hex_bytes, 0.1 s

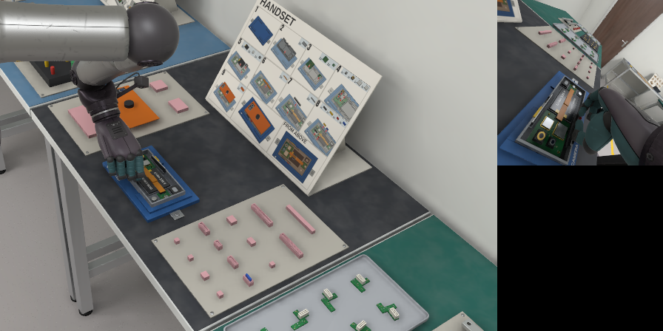R -181 954 1066, 7 99 -10, 56 -13 -82, 1, tips 17 34 106, 19 57 108, 6 43 72, -10 41 64, -21 39 58. Base. Camera 979, 5 64 76, 100 -7 0

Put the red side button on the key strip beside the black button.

7FF80580F8427F7800FF0800800800800800800800800800800800800800800800800800800
